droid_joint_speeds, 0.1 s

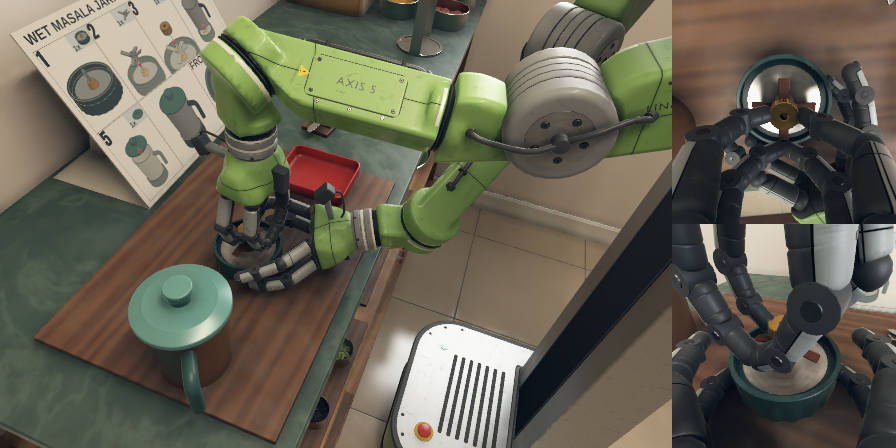R joints -61 13 27 18 62 46 20, 506 256 41, 90 36 -25, 37 -93 0, 126, tips 19 -73 146, 18 69 147, -18 54 146, -18 -53 146. L joints 9 -15 69 42 39 -117 112, 495 260 75, 0 0 -100, -15 -99 0, 18, tips 19 17 145, 18 -17 146, -18 -5 146, -18 4 145. Torso joints 839. Base. Camera 262 664 568, 20 -67 -71, -93 -35 7

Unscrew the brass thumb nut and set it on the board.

[0.00, 0.00, 0.00, 0.00, 0.00, 0.00, 0.00, 0.00, 0.000, 0.000, 0.000, 0.000, 0.000, 0.000, 0.000, 0.000, 0.000, 0.000, 0.000, 0.000, -0.09, -0.04, 0.26, -0.34, -0.10, 0.15, 1.95, 0.98, 0.000, 0.000, 0.000, 0.000, 0.000, 0.000, 0.000, 0.000, 0.000, 0.000, 0.000, 0.000, 0.000, 0.000, 0.000, 0.00]
